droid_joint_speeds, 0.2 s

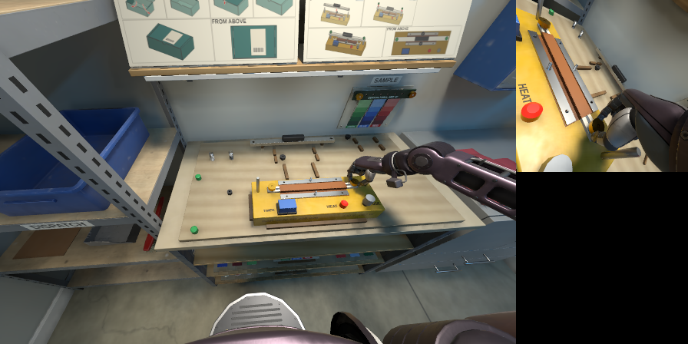R joints 87 85 -97 107 93 -44 -9, 452 -345 104, 0 1 -100, 88 47 0, 10, tips 10 23 104, 15 53 105, 5 38 53, -9 36 47, -19 35 43. Torso joints 684. Base. Camera 128 -8 543, 66 -4 -75, -7 -100 0

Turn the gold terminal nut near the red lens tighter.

[0.00, 0.00, 0.00, 0.00, 0.00, 0.00, 0.00, 1.00, 0.006, -0.002, -0.003, 0.000, 0.000, 0.000, 0.000, 0.000, 0.000, 0.000, 0.000, 0.000, 0.000, 0.000, 0.000, 0.000, 0.000, 0.000, 0.00]
